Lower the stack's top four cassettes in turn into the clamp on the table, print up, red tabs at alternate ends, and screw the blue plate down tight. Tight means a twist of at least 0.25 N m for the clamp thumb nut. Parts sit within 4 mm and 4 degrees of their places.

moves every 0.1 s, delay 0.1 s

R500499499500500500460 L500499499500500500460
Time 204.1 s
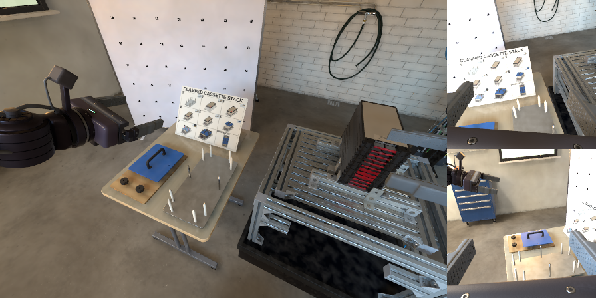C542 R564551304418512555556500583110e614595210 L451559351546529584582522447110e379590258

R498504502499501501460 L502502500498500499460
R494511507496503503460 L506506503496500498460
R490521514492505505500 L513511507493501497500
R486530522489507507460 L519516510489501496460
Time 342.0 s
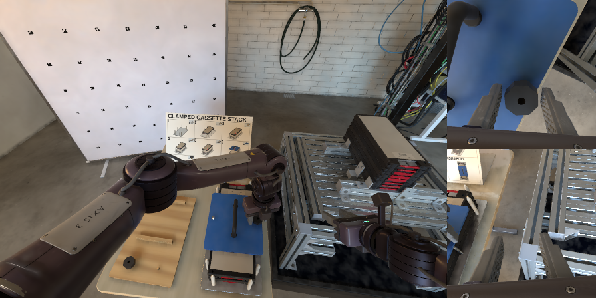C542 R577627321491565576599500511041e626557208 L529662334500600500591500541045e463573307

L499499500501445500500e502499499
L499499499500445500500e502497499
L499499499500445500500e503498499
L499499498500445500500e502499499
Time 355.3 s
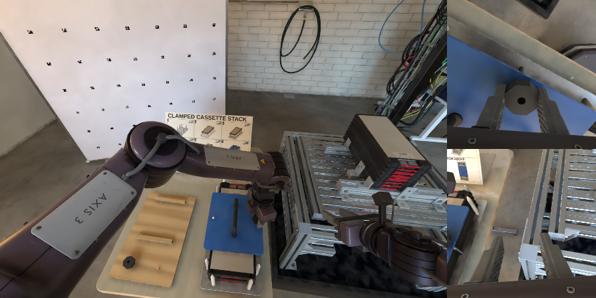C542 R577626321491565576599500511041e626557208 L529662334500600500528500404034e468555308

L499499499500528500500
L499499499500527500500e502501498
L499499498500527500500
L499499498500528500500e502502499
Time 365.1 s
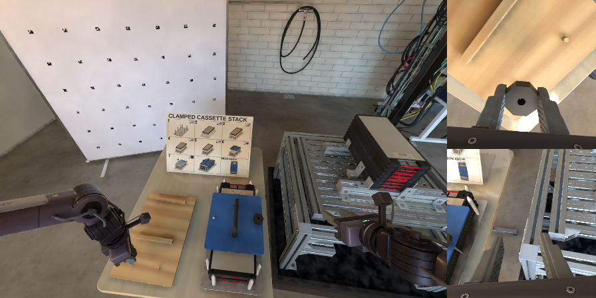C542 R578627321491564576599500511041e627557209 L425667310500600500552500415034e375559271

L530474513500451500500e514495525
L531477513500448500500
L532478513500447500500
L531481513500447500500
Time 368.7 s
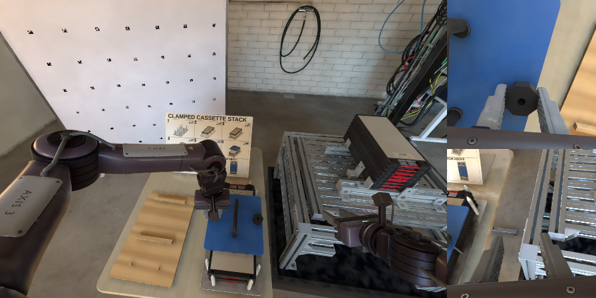C542 R577627321491565576599500511041e626557208 L490661338499600500400499499034e428561312

L499499499500544499500
L499499499500553500500
L499499499500554500500e508485502
L500499499500554500500
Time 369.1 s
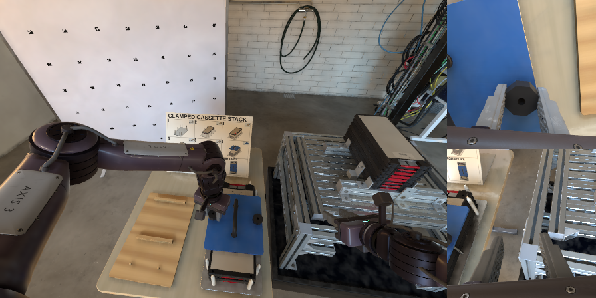C542 R577627321491564576599500511041e626557208 L490661338500600500414500551034e429557312

L500499499500554500500
L500499499500554500500e511485501
L500499499500555500500
L500499499500555500500
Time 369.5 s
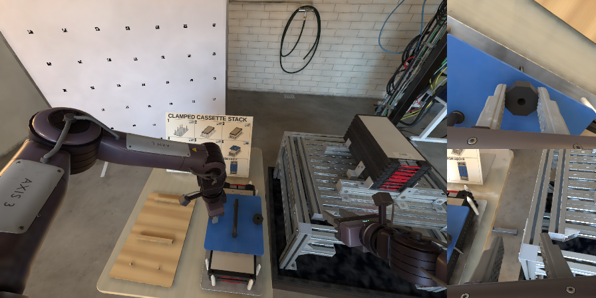C542 R577627321491565576599500511041e626557208 L490661338500600500490500600034e434548313

L500499499500554500500e507491500
L500499498500554500500e506494500
L499499498500554501500e504497500
L499499498500554501500e501504501
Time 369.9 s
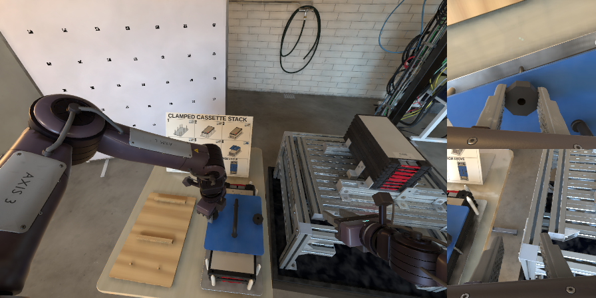C542 R577627321491565576599500511041e626557208 L490661338500600500567500574034e436545312

Re501498504 L499499498500555501500e501504501
L499499498500555500500e503500500
L499499498500554500500e503501500
L499499498500554501500e502500500
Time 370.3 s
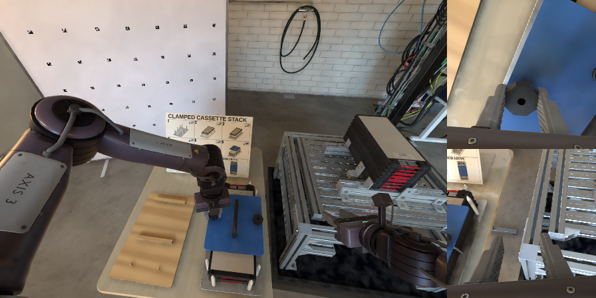C542 R577627321491565576599500511041e626557208 L490661338501600500599499510034e435546312

Re501498505 L499499498500554501500e504501501
L499499498500555500500e503500500
Re501498504 L499499498500555500500e502501500
L499499498500554501500e501505501
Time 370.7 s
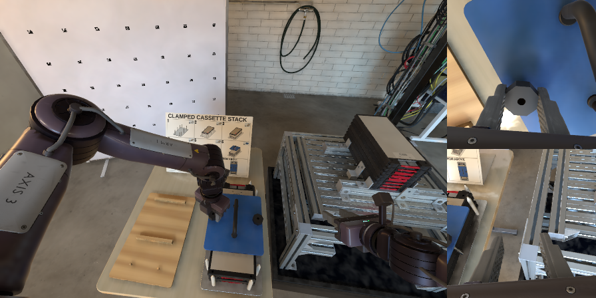C542 R577626321491565576599500511041e626557208 L490661338501600500574499433034e436545312

L499499498500554500500
L499499498500554500500e502499500
L499499499500555500500e500503500
L499499499500554500500e500502500
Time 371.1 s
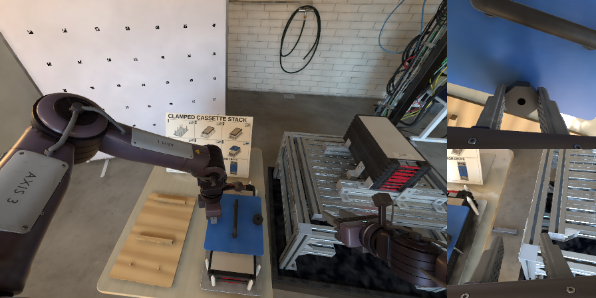C542 R577627321491565576599500511041e626557208 L490661338500600500490500401034e436545312

L499499499500554500500e502500500
L499499499500554500500
L499499499500550500500
L499499499500531500500
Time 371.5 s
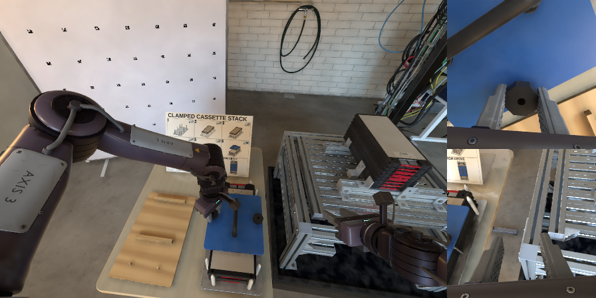C542 R577626321491565576599500511041e626557208 L490660338500600500420500440034e438542312

L499499499500511500500
hold
hold
hold
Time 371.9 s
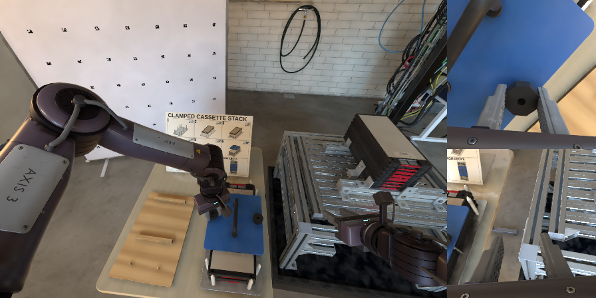C542 R577626321491565576599500511041e626557208 L490660338500600500410500456034e439541312

hold
L498499499
hold
hold
L498499499500500500511
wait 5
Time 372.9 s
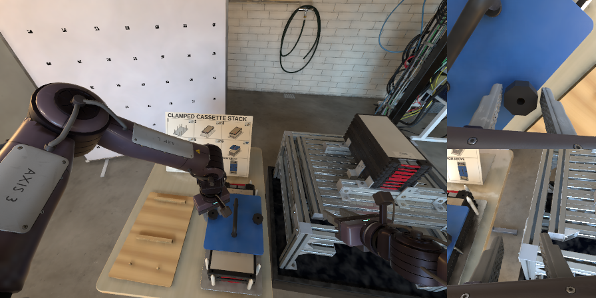C542 R577626321491565576599500511041e626557208 L489660338500600500410500456045e438541312

L500499499500487500500
L500499499500465500500
L499500499501450500500
L499500499501446500500
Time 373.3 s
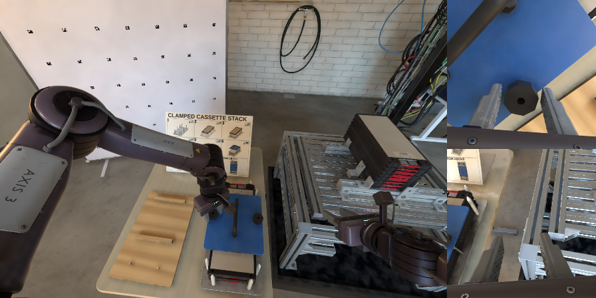C542 R577626321491565576599500511041e626557208 L489660338500600500431500427045e435545313

L499500499500445500500
L499500499500445500500
L499499499500446500500
L499499499501446500500
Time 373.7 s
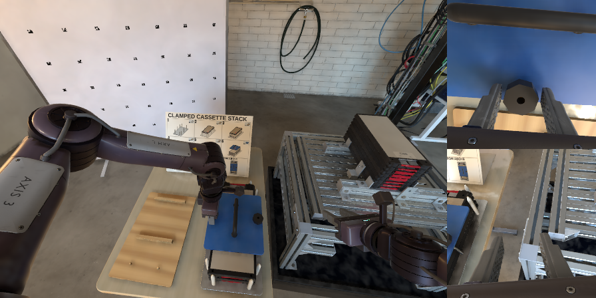C542 R577626321491565576599500511041e626557208 L490660338500600500509500400045e431552313

L499500499501445500500
L499500499500445500500
L499499499500445500500
L499499499501445500500
